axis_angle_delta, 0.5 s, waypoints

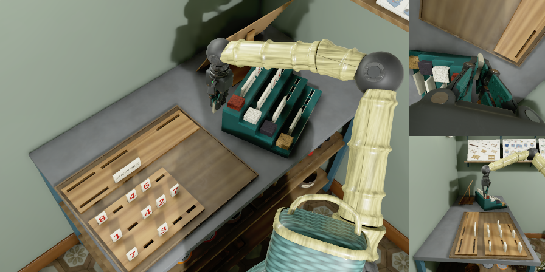R 798 -276 200, 0 0 -100, 94 33 1, 8. Base. Camera -47 294 1337, 52 -31 -80, -52 -85 0

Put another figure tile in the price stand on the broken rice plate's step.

position: 4.4 -18.2 2.5; rotation: -0.06 -0.03 1.00 5.1; gripper: 0.0
base: 0.0 0.0 0.0
